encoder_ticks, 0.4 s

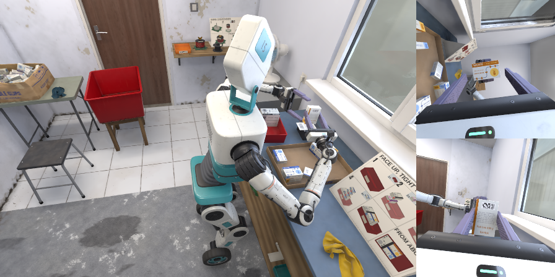R joints 42 23 -42 97 -57 36 -66, 498 97 305, 14 97 19, 99 -14 -1, 59. L joints 55 68 -63 96 -3 55 -6, 491 159 289, 18 -98 10, 3 11 99, 113. Torso joints 334. Base. Camera -185 -707 955, 12 72 -68, 99 -15 1
2529,2304,1565,3153,1402,2456,1302,59,2678,2821,1332,3138,2014,2672,1976,113,334,0,0,2048

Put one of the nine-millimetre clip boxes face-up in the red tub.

2521,2300,1571,3156,1403,2450,1294,49,2671,2816,1336,3140,2025,2666,1971,113,334,0,0,2048
